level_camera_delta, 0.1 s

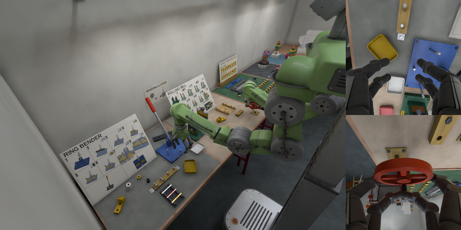R 581 744 1153, 46 76 47, -71 0 70, 94, tips 19 -55 146, 18 56 147, -18 4 138, -18 -7 139. L -1 731 706, 0 100 0, -79 0 61, 54, tips 19 34 147, 18 -35 146, -18 -34 146, -18 34 147. Base. Camera 841, -4 58 82, 100 7 0

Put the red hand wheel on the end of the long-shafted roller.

R466484496486500513485t500540494i500440485m500484491r500517490 L500500500500500500501t500500500i500499500m500500500r500500500 B500500500
